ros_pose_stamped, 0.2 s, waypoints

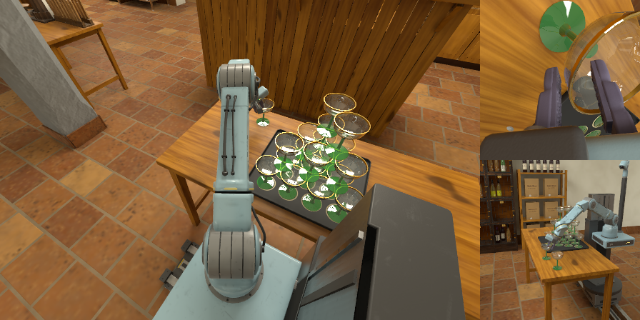R 307 -657 96, -20 -34 -92, -46 -80 39, 27. Base. Camera -23 117 706, 31 -57 -76, -88 -48 0
pose: {position: {x: 0.3068, y: -0.6573, z: 0.0958}, orientation: {x: 0.947, y: -0.251, z: -0.052, w: 0.194}}
gripper: {position: 0.0267}
base: {forward: 0.0000, left: 0.0000, turn_left: 0.000}

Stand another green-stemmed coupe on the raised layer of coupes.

pose: {position: {x: 0.3043, y: -0.6609, z: 0.0916}, orientation: {x: 0.947, y: -0.251, z: -0.052, w: 0.195}}
base: {forward: -0.0005, left: 0.0000, turn_left: 0.000}
